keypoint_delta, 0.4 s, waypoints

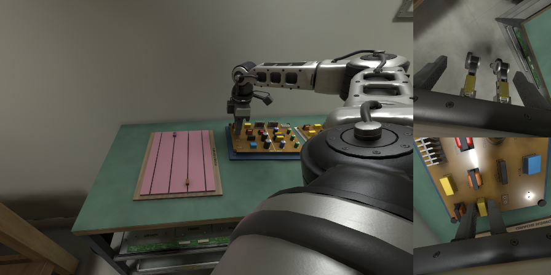R 114 404 535, 0 100 0, 0 0 -100, 20. L -340 251 51, 0 100 0, 64 0 77, 110. Base. Head -50 40. Camera 1273, 0 64 77, 100 0 0

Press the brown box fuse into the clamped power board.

R500489499500499505501499495 L500501500 B500500500
